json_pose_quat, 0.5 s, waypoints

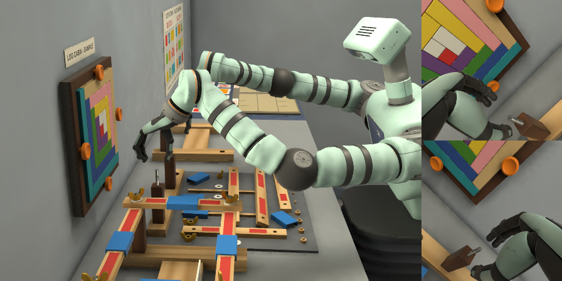R 700 30 207, 0 0 -100, 100 -1 0, 41, tips 13 13 104, 17 66 105, 3 66 106. L 721 226 204, 0 0 -100, -100 1 0, 40, tips 12 -13 105, 18 -66 105, 3 -66 105. Base. Camera 505 1289 625, 7 -94 -33, -100 -8 0
{"right": {"position": [0.700, 0.030, 0.207], "rotation": [0.000, 0.709, 0.705, 0.001], "gripper": 0.041, "thumb": [0.013, 0.013, 0.104], "index": [0.017, 0.066, 0.105], "middle": [0.003, 0.066, 0.106]}, "left": {"position": [0.721, 0.226, 0.204], "rotation": [0.001, 0.704, -0.710, 0.003], "gripper": 0.040, "thumb": [0.012, -0.013, 0.105], "index": [0.018, -0.066, 0.105], "middle": [0.003, -0.066, 0.105]}, "base": [0.000, 0.000, 0.000]}

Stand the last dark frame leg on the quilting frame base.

{"right": {"position": [0.722, 0.027, 0.152], "rotation": [0.000, 0.712, 0.702, 0.000], "gripper": 0.042, "thumb": [0.012, 0.012, 0.104], "index": [0.017, 0.067, 0.105], "middle": [0.003, 0.066, 0.105]}, "left": {"position": [0.721, 0.225, 0.151], "rotation": [0.002, 0.711, -0.704, -0.001], "gripper": 0.042, "index": [0.018, -0.067, 0.105], "middle": [0.003, -0.067, 0.105]}}
